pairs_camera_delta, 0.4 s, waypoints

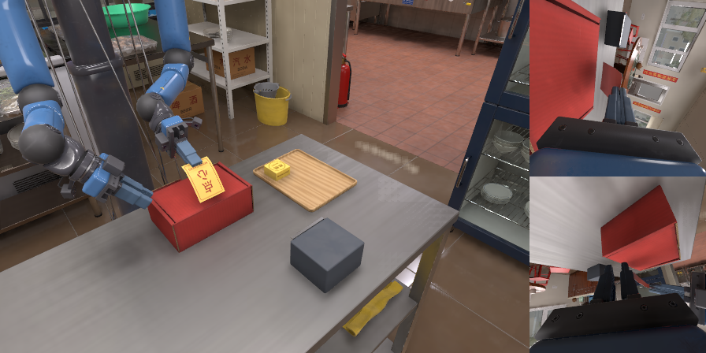R -267 49 787, 71 50 51, -19 -56 81, 15. L -169 -34 855, 61 68 -41, 18 -62 -76, 0. Base. Camera 635, -3 -82 -58

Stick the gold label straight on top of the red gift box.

R: position x=+16 y=-3 z=+10 rotation rx=-1.8 ry=-6.1 rz=-0.9 | L: position x=+10 y=+11 z=-6 rotation rx=+0.0 ry=-0.3 rz=-0.1 grip=-1 | base forward=+0 left=+0 turn_left=+0.0
